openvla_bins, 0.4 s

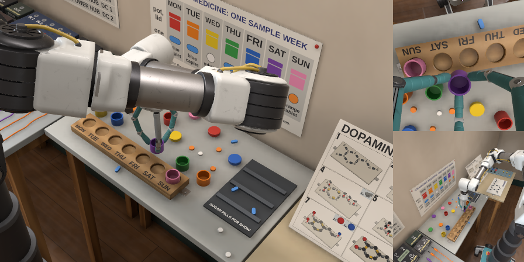R -107 34 1317, -2 72 69, -17 -68 71, 32, tips 0 -21 199, 20 12 199, -20 12 199. Base. Camera 1805, 2 -73 -68

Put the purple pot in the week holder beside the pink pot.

129 157 133 129 119 119 25 128 128 128 128 128 128 128 128 128 128 128 128
